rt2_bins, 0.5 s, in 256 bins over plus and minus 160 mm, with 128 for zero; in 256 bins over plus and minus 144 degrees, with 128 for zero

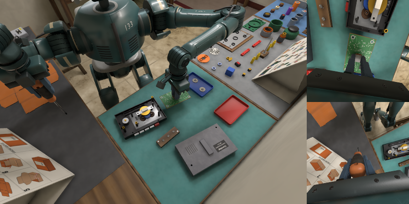R 291 -294 250, -3 0 -100, -3 100 0, 32. L 372 156 73, 1 0 -100, -100 -7 -1, 17. Base. Camera 756 -77 676, -53 18 -83, 39 92 -5

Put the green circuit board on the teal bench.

0 128 128 128 128 128 128 254 127 131 88 128 128 128 255 128 128 128
